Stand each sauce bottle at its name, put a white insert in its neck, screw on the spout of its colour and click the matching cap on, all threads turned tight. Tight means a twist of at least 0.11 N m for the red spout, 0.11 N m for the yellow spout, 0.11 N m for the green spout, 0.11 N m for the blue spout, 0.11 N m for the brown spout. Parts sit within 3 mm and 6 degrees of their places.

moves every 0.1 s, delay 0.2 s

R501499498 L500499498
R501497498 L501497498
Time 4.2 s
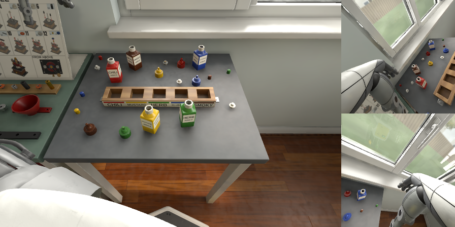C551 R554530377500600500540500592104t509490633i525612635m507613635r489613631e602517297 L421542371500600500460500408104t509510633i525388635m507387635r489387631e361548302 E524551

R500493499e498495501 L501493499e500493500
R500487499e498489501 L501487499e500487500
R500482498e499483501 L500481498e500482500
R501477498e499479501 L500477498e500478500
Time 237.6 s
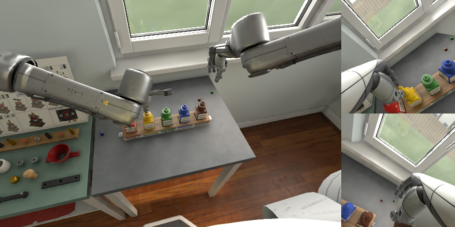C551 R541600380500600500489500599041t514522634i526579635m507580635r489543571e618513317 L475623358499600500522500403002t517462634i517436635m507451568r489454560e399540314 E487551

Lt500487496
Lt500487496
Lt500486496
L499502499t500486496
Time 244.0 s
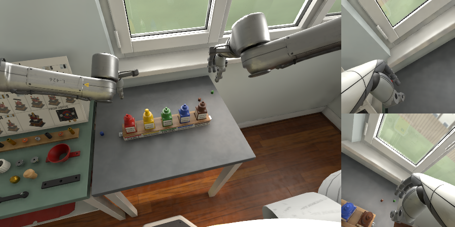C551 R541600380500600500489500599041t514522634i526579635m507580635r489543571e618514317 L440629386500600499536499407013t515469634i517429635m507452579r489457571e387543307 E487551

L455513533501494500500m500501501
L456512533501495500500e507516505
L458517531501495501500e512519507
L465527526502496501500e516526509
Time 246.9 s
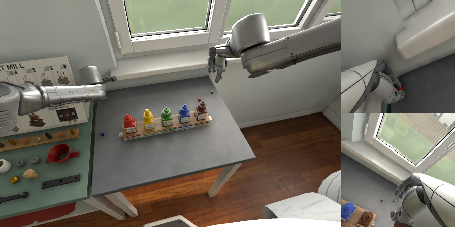C551 R541600380500600500489500599041t514522634i526579635m507580635r489543571e618514317 L410658410500600500547500412003t516462635i517434636m507453580r489457571e398569310 E487551

Lt501486495i502513495r500500497
Lt501487496i502512496m500500497r500500497
Lt501487496m500500497r500500497
Lt501487496m500500497r500500497
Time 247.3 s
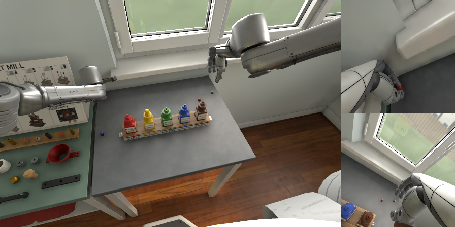C551 R541600380500600500489500599041t514522634i526579635m507580635r489543571e618514317 L410658410500600500547500412001t517461634i517436635m507453577r489457568e398569310 E487551

Lt501487496m500500497r500500497
Lt501488496m500500497r500499497
L501491497t501488496m500500497r500499497e500493502
L503477495t501488496m500500497r500499497e493482500
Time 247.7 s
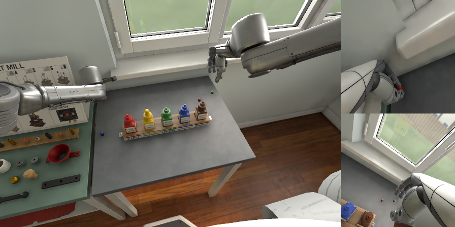C551 R541600380500600500489500599041t514522634i526579635m507580635r489543571e618514317 L410658410500600500547500412001t517461634i517436635m507453573r489457565e398569310 E487551

L509466487500502500500t501488496m500500497r500499498e483474496
L519463474500504500500t501488496m500499497e477470493
L528468463500505500500t501488496r500498499e476471490
L533473458500505500500e480476490
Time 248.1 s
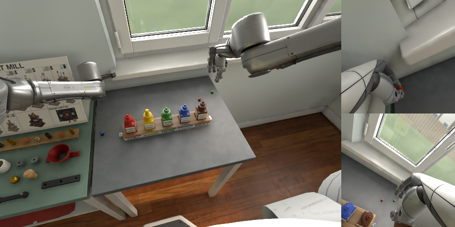C551 R541600380500600500489500599041t514522634i526579635m507580635r489543571e618514316 L412649407500600500546500411001t517461634i517436635m507453570r489455561e391558308 E487551

L535477456499506500500e485480492
L535478455499506499500e486482491
L535478455499506499500e490483494
L535478455498506500500
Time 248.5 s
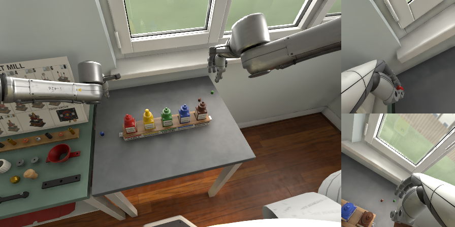C551 R541600380500600500489500599041t514522634i526579635m507580635r489543571e618514317 L426639391499600501539501408001t517461634i517436635m507452568r489453560e382549303 E487551

L536478455498506500500
L536478455499506500500
L535479455499506500500e502487501
L535478455499506500500e504485503
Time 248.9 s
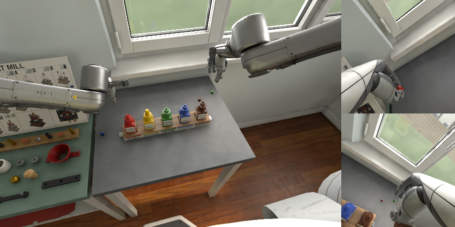C551 R541600380500600500489500599041t514522634i526579635m507580635r489543571e618514317 L440630373500600501531501405001t517461634i517436635m507452568r489453560e380544301 E487551

L532483460499505500500e507491505
L524494470499504500500e506500505
L515501481e506503505
L506502491e503501503
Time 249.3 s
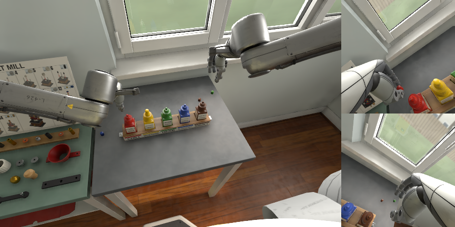C551 R541600380500600500489500599041t514522634i526579635m507580635r489543571e618514317 L453622357500600501524501403001t517461634i517436635m507452568r489453560e381540303 E487551

L501500497499501499500
hold
hold
hold
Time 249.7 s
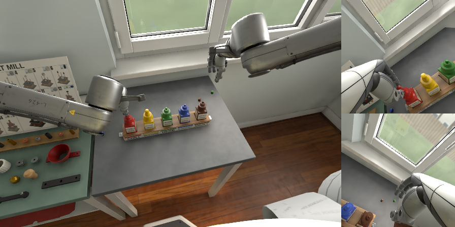C551 R541600380500600500489500599041t514522634i526579635m507580635r489543571e618514317 L456623353500600500522500403001t517461634i517436635m507452568r489453560e382540303 E487551

hold
L499500499
hold
L499500499
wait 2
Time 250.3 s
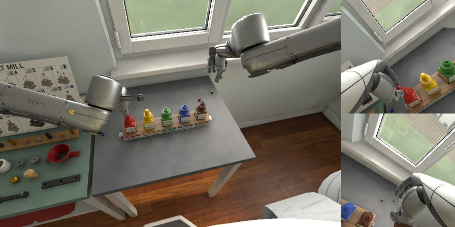C551 R541600380500600500489500599041t514522634i526579635m507580635r489543571e618514317 L456623353500600500522500403001t517461634i517436635m507452568r489453560e382540303 E487551

L499502499
L499505499
L499507499
L499507499
L500506499
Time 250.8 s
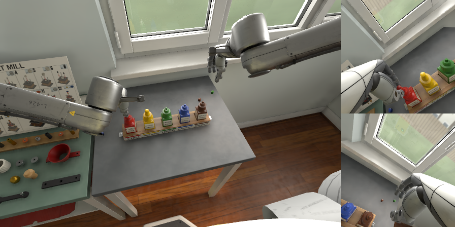C551 R541600380500600500489500599041t514522634i526579635m507580635r489543571e618514317 L456625354500600500522500403001t517461634i517436635m507452568r489453560e382542303 E487551

L500506499
hold
hold
hold
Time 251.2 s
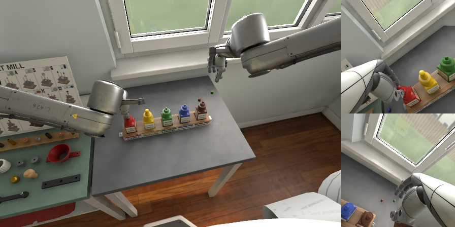C551 R541600380500600500489500599041t514522634i526579635m507580635r489543571e618514317 L456628354500600500522500403001t517461634i517436635m507452568r489453560e382544303 E487551

hold
L499501498t501494498i501506498
Lt500499500i500500501
Lt500501500i500499500
hold
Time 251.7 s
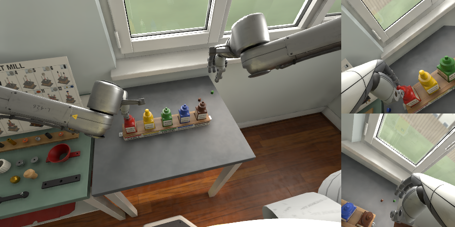C551 R541600380500600500489500599041t514522634i526579635m507580635r489543571e618514317 L456628354500600500522500403002t517461634i517435635m507452568r489453560e382544303 E487551

Lt500501500i500500499
Lt500501500i500499500
L500498499t500502500i500498500
L500494500
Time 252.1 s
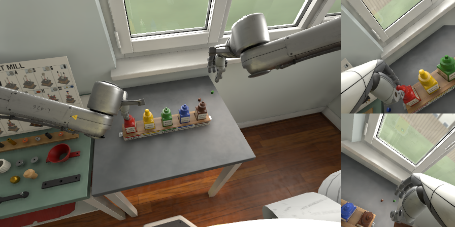C551 R541600380500600500489500599041t514522634i526579635m507580635r489543571e618514317 L456628353500600500522500403004t516463634i517434635m507452568r489453560e382544303 E487551

L500489500t500502500m500500502r500501502
L499486500t499502500i499499500r500502505
L498487499500500501500t500500501i499501500m500501512r500503511
L498491500t501497500i500504500r500502509
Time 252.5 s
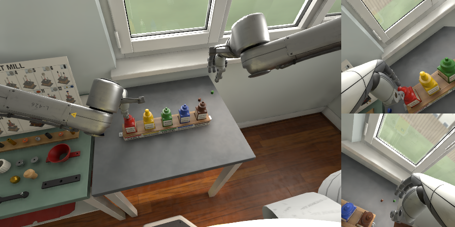C551 R541600380500600500489500599041t514522634i526579635m507580635r489543571e618514317 L456625354500600500522500403008t516465634i517432635m507452570r489454563e382542303 E487551

L499495500t501496500
Lt501495500i501505500
L500500499i500504500e501499501
L499501499t500497500i500504500e501498501
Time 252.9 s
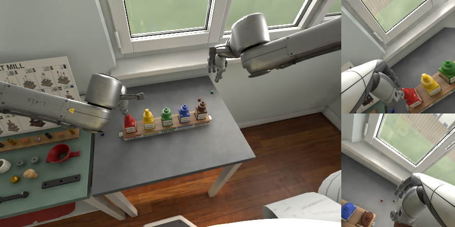C551 R541600380500600500489500599041t514522634i526579635m507580635r489543571e618514317 L456622354500600500522500403002t516462634i517436635m507453580r489456571e382540303 E487551

L499501499t501496500i500505500
L499501499t501496500i501505500
L500502498t501496500i501505500
L500502498
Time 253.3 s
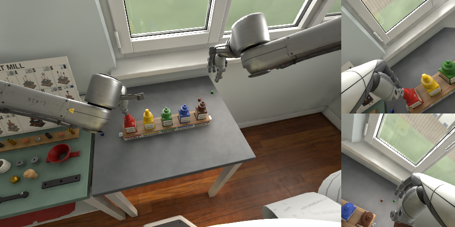C551 R541600380500600500489500599041t514522634i526579635m507580635r489543571e618514317 L456623354500600500522500403000t517457634i518441636m507453580r489456571e382540303 E487551

L499502498t501490497i502511496m500500499r500500499
L499504499t503475489i505525488m500500496r500500497
L499506499t505462480i508537478
L499510498t505461478i508538476m500500496r500500497
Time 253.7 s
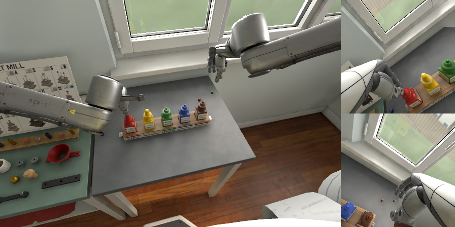C551 R541600380500600500489500599041t514522634i526579635m507580635r489543571e618514317 L456624354500600500522500403000t518455634i518445635m507453579r489456570e382541303 E487551

L499513498t504466482i507533481m500500497r500500497
L498516498t503471486i506529485m500500497r500500497
L499517499t503477490i505524489m500500497r500500497
L499519499t502482493i504518492m500500497r500499497
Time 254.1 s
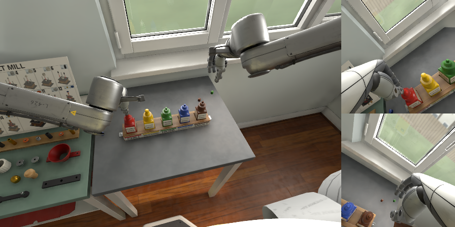C551 R541600380500600500489500599041t514522634i526579635m507580635r489543571e618514318 L456624355500600501522501403000t518454634i518445635m507453574r489456566e382542304 E487551

L499521499t501487496i502513495m500500499r500499499
Lt500493498i501507498m500500501
Lt500494498i501506498m500500503r500500502
L498521499t500494498r500500503
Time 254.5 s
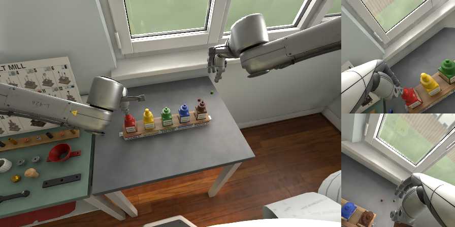C551 R541600381500600500489500599041t514522634i526579635m507580635r489543571e618514319 L456624356500600501522501402000t518455634i518445636m507453572r489455564e382543305 E487551

Lt500494498m500500502
R501500502 L498519498m500500502
R509499509 L498513498t501493498
R519499518 L499506498t501493498r500501501
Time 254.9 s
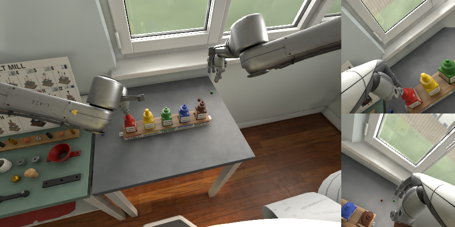C551 R541600381500600500489500599041t514522634i526579635m507580635r489543571e618514319 L456624356500600500522501402000t517456634i518445635m507453575r489455567e382542305 E487551

R529499525 L499498498t501492498i501506498e500496500
R536498528 L498493497t501491497i501507497e499492499
R539497529 L492490496t501493499i501504499e495492495
R538497528 L483492495t501493499i501503499e486493489
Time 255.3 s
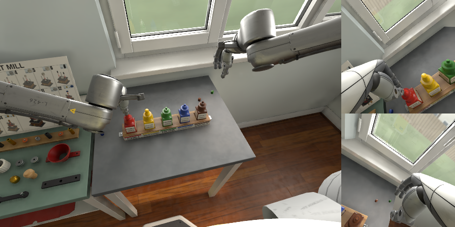C551 R552600389500600499489501599041t514522634i526579635m507580635r489543571e621514313 L455623354500600499522499403000t517458634i518446635m507453576r489456568e382540303 E487551

R532498524501500500500 L470503494t500497499i499498500m500500501r500500501e479502482
R524498519 L461515494t499506500i498490501m500500503r500500502e473508477
R513499511 L455521494t498512499i497482501m500500504r500500503e473511474
R504499504 L455522494i497480501e473509473
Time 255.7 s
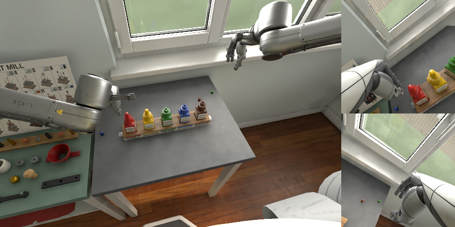C551 R566600400500600500489500599041t514522634i526579635m507580635r489543571e623514312 L445624353499600500522500403000t517459635i518445635m507453577r489456569e374540296 E487551

L457525493i499490498e476512474
L461529494e481515478
L469535496
L478540497
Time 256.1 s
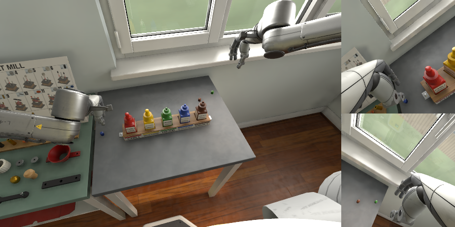C551 R567600401500600500489500599041t514522634i526579635m507580635r489543571e624515312 L428635351500600500522500402012t515469634i516429635m507453581r489456571e364545286 E487551

L488537497
L495528498
R500499498 L499515499
L500505499
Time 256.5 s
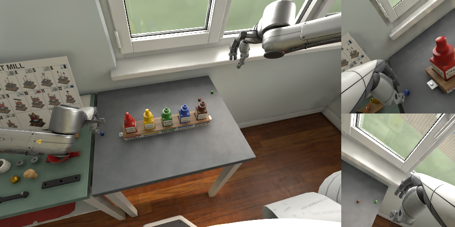C551 R567600401500600500489500599041t514522634i526579635m507580635r489543571e624515312 L422649350500600499522500402013t515469634i516429635m507453581r489456571e363555283 E487551

hold
hold
hold
hold
R499499499
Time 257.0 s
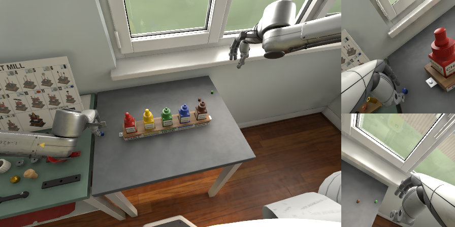C551 R567600401500600500489500599041t514522634i526579635m507580635r489543571e624515312 L422651350500600500522500403013t515469634i516429635m507453581r489456571e363556283 E487551

R499500499
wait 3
L499507501e503505503
L499515503e505509505
L499518503e505511505
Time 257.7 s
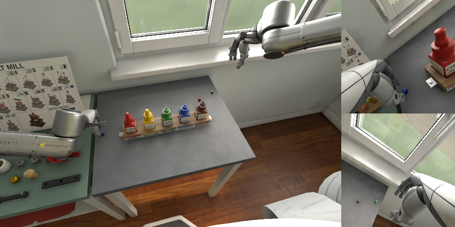C551 R567600401500600500489500599041t514522634i526579635m507580635r489543571e623515312 L422651350500600500522500403013t515469634i516429635m507453581r489456571e363556283 E487551

L500514501t500498500
L500509499t500499500
L500505499t501495499i501504499m500500499r500500499
Lt500499500i500500501r500500501
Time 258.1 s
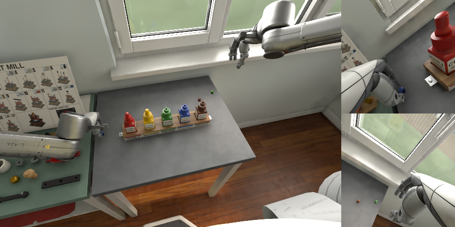C551 R567600401500600500489500599041t514522634i526579635m507580635r489543571e624515312 L422657351500600500522500403012t515469634i516429635m507453581r489456571e364560284 E487551

Lt500501500
Lt500496499i500503499r500500499
Lt500500501i500502500m500500501r500500499
Lt500497501i500505500r500501500
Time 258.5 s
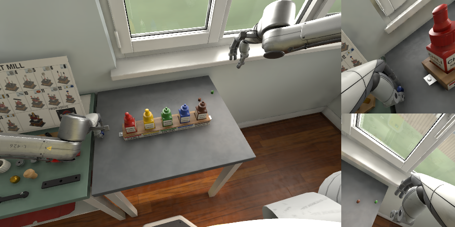C551 R567600401500600500489500599041t514522634i526579635m507580635r489543571e624515312 L422658351500600500522500402011t516467634i516429636m507453580r489456572e364561284 E487551

Lt500498501r500500501
Lt501495500i501505500
Lt501494500i501506500
Lt500497499i500503499
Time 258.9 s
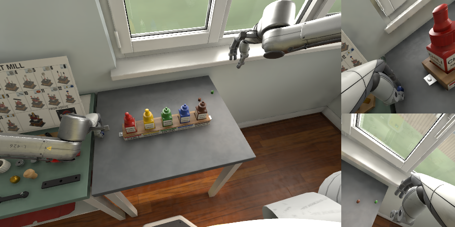C551 R567600401500600500489500599041t514522634i526579635m507580635r489543571e624515312 L422658351500600500522500403005t516464635i517434636m507453580r489457571e364561284 E487551

Lt501492497i501508497m500500498r500500498
Lt501487495i502513495m500500496r500500497
Lt501485495i502514495r500500497
Lt501485495m500500497r500500497
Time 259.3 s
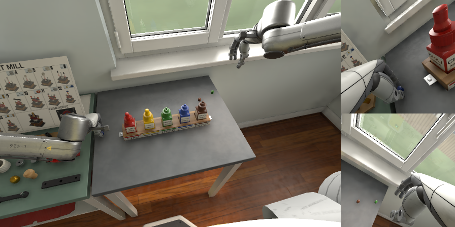C551 R567600401500600500489500599041t514522634i526579635m507580635r489543571e623515312 L422658351499600500522500403002t516463634i517436635m507453580r489456570e364561284 E487551

Lt501486495m500500497r500500497
Lt501486495m500500497r500500497
Lt501487496m500500497r500500497
L500492499t501487496m500500497r500499497
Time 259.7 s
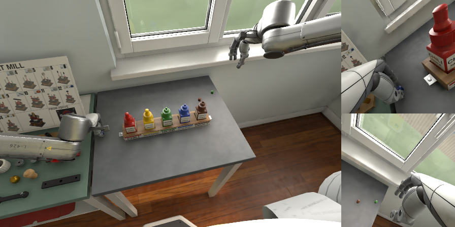C551 R567600401500600500489500599041t514522634i526579635m507580635r489543571e624515312 L422658351500600500522500403001t517461634i517437635m507452575r489456566e364561284 E487551

L500478499t501487496m500500497r500499497
L499462499t501486496m500500497r500499497e495474498
L500450499t501486496m500500497r500499498e494463497
L502445499t501486496m500500497r500499498e495460498
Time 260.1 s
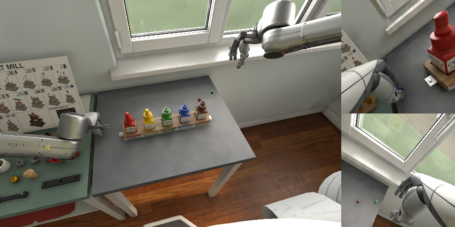C551 R567600401500600500489500599041t514522634i526579635m507580635r489543571e624515312 L422653351500600500522500402001t517462634i517437635m507452572r489455563e363555283 E487551

L506444500t501486495m500499497r500498499e499461499
L516449502t501486495e505466506
L530457505t501486495e515472518
L542469507t501487496e523482528
